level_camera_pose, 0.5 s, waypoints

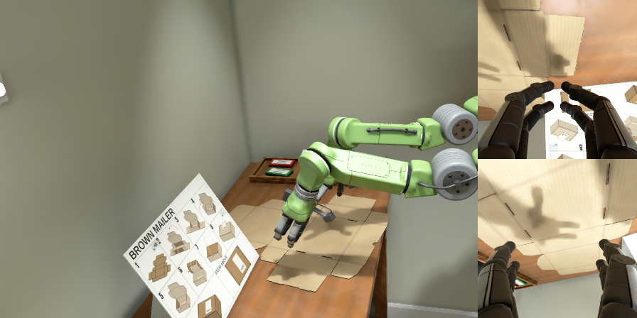R 157 742 1427, -28 91 30, -72 0 -70, 126, tips 18 -74 147, 18 74 147, -18 74 147, -18 -74 147. L 43 743 1231, -35 91 21, -50 0 -87, 10, tips 18 13 147, 18 -13 147, -18 -13 146, -18 13 146. Base. Camera 1638, -4 38 92, 99 12 0
R539685607472591530428500430126t500500500i500500500m500500500r500500500 L511686558465591521450500413010t500500500i500500500m500500500r500500500 B500500500

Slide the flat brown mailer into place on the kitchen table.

R539697607 L511698558465591521450500413010t500501500
